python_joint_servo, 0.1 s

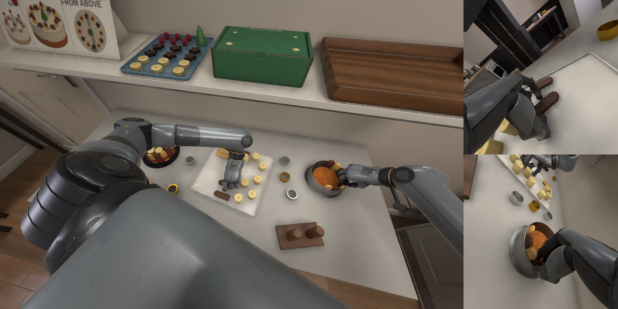R joints 30 61 -42 98 86 -53 -61, 573 -243 68, 22 -9 -97, 12 99 -7, 9, tips 17 33 124, 25 59 125, 6 58 125, -13 40 64. L joints 33 54 -59 105 98 -92 -109, 352 187 5, -11 -2 -99, 93 36 -11, 19, tips 17 -22 107, 26 -71 109, 6 -43 75, -13 -40 67. Torso joints 736. Base. Head 30 56. Camera 112 35 659, 48 28 -83, 50 -87 0
right.servo_j([0.526, 1.062, -0.740, 1.710, 1.504, -0.931, -1.064])
right.gripper.move(0.009)
right.move_thumb(0.017, 0.033, 0.124)
right.move_index(0.025, 0.059, 0.125)
right.move_middle(0.006, 0.058, 0.125)
right.move_ring(-0.013, 0.040, 0.064)
left.servo_j([0.580, 0.947, -1.038, 1.827, 1.704, -1.598, -1.901])
left.gripper.move(0.019)
left.move_thumb(0.017, -0.022, 0.107)
left.move_index(0.026, -0.071, 0.109)
left.move_middle(0.006, -0.043, 0.075)
left.move_ring(-0.013, -0.040, 0.067)
torso.move(0.736)
base.move(0.000, 0.000, 0.000)
head.move(0.525, 0.976)

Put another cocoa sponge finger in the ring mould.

right.servo_j([0.524, 1.061, -0.741, 1.709, 1.504, -0.929, -1.067])
right.gripper.move(0.011)
right.move_thumb(0.017, 0.032, 0.124)
right.move_index(0.025, 0.060, 0.125)
right.move_middle(0.006, 0.059, 0.125)
left.servo_j([0.530, 1.021, -1.014, 1.900, 1.693, -1.473, -1.799])
left.move_thumb(0.017, -0.021, 0.107)
left.move_index(0.026, -0.070, 0.109)
left.move_middle(0.006, -0.043, 0.074)
torso.move(0.738)
